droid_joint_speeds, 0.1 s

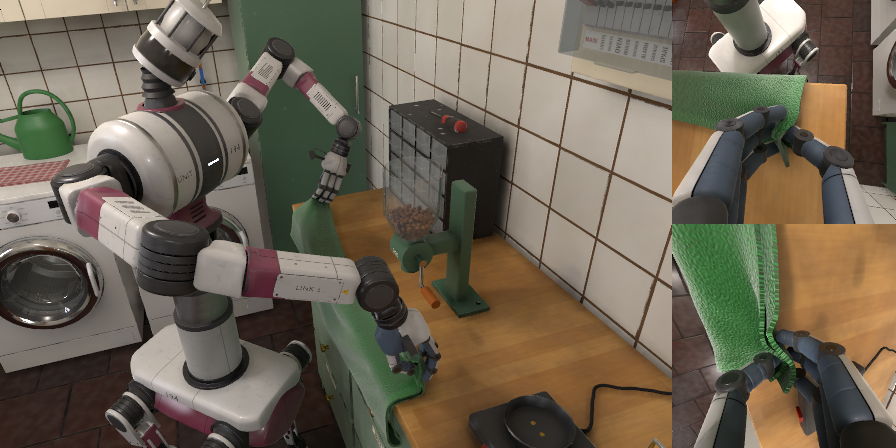R joints 94 22 68 65 -77 -49 -4, 701 -106 935, 28 27 -92, 66 64 39, 2, tips 0 -10 146, 23 1 145, 0 10 149, -23 -3 144. L joints 45 116 98 121 -60 -67 -56, 161 460 934, -26 -44 -86, -71 69 -14, 5, tips 0 7 143, 23 -6 145, 0 -15 148, -23 -7 145. Torso joints 259. Camera 920 -774 1640, -43 76 -49, 88 47 -6

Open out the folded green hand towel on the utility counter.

[0.27, 0.11, 0.03, 0.24, -0.03, -0.11, 0.14, 1.00, 0.000, 0.000, 0.000, 0.000, 0.000, 0.000, 0.000, 0.000, 0.000, 0.000, 0.000, 0.000, 0.12, 0.24, 0.14, 0.12, 0.13, -0.15, -0.05, 1.00, 0.000, 0.000, 0.000, 0.000, 0.000, 0.000, 0.000, 0.000, 0.000, 0.000, 0.000, 0.000, -0.086]
